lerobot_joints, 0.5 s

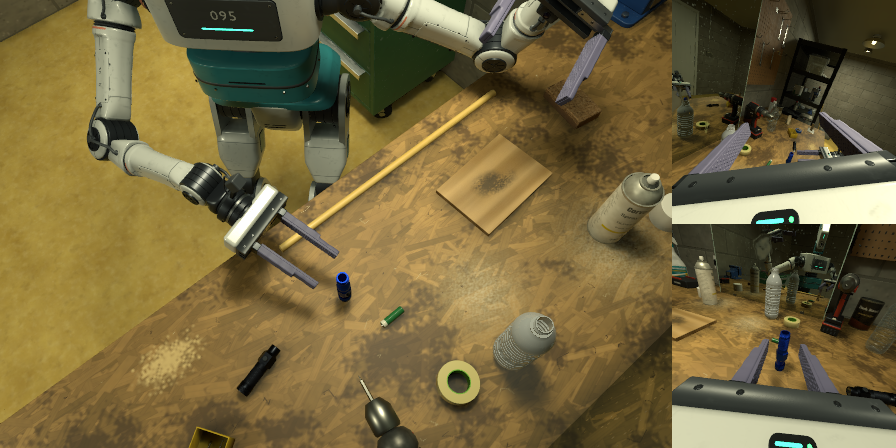R joints 52 7 -59 89 -132 36 1, 546 214 94, 42 86 -29, 90 -44 0, 56. L joints -3 60 81 106 -69 89 9, 339 500 393, 90 -42 -7, -35 -83 43, 128. Torso joints 343. Camera 856 328 934, -42 -10 -90, -11 99 -6
{"right_j1.pos": 51.5, "right_j2.pos": 6.6, "right_j3.pos": -59.2, "right_j4.pos": 89.1, "right_j5.pos": -132.2, "right_j6.pos": 36.0, "right_j7.pos": 0.8, "right_grip.pos": 44, "left_j1.pos": -2.7, "left_j2.pos": 60.1, "left_j3.pos": 81.1, "left_j4.pos": 106.2, "left_j5.pos": -68.8, "left_j6.pos": 89.3, "left_j7.pos": 8.7, "left_grip.pos": 100, "t1.pos": 342.8}

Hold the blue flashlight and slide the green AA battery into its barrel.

{"right_j1.pos": 53.5, "right_j2.pos": -0.4, "right_j3.pos": -61.3, "right_j4.pos": 76.8, "right_j5.pos": -130.0, "right_j6.pos": 30.9, "right_j7.pos": -3.7, "right_grip.pos": 44, "left_j1.pos": -2.7, "left_j2.pos": 60.1, "left_j3.pos": 81.1, "left_j4.pos": 106.2, "left_j5.pos": -68.8, "left_j6.pos": 89.3, "left_j7.pos": 8.7, "left_grip.pos": 100, "t1.pos": 342.8}
